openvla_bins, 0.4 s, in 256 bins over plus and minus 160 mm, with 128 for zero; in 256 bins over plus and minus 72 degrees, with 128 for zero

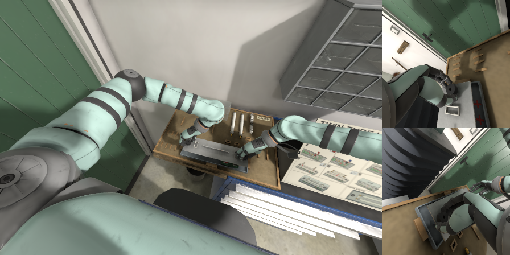R 237 126 554, 0 61 79, -100 6 -5, 26, tips 13 20 104, 21 58 106, 5 59 106. L -13 67 597, 1 61 79, 95 -26 19, 25, tips 14 -21 104, 21 -57 106, 6 -58 106. Base. Head 18 52. Camera 1560, 0 -61 -79

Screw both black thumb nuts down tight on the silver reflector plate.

128 128 127 128 78 64 100 128 128 128 128 128 128 128 128 128 128 128 129 128 79 65 99 127 128 128 127 127 127 128 129 127 128 128 128 128 128
